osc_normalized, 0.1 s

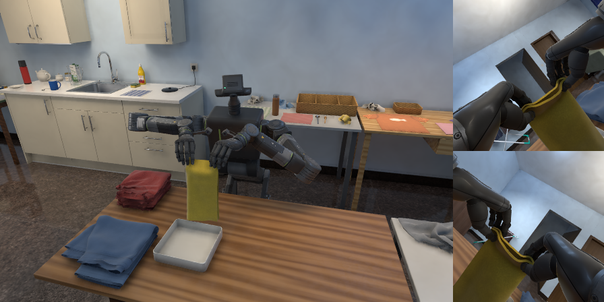R 563 -53 305, 65 28 -70, 65 26 71, 0, tips 18 38 124, 23 54 126, 4 51 124, -12 47 122, -27 49 110. L 562 47 305, 66 -27 -70, -65 26 -71, 0, tips 16 -41 123, 21 -57 125, 4 -56 125, -12 -51 122, -28 -53 109. Base. Camera 1537 389 843, -87 -26 -42, -28 96 -2

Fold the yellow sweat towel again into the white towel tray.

[-0.001, 0.005, 0.001, 0.000, 0.000, 0.000, 1.00, 0.000, 0.000, 0.000, 0.000, 0.000, 0.000, 0.000, 0.000, 0.000, 0.000, 0.000, 0.000, 0.000, 0.000, 0.000, -0.001, 0.005, 0.000, 0.000, 0.000, 0.000, 1.00, 0.000, 0.000, 0.000, 0.000, 0.000, 0.000, 0.000, 0.000, 0.000, 0.000, 0.000, 0.000, 0.000, 0.000, 0.000, 0.001, -0.002, -0.001]
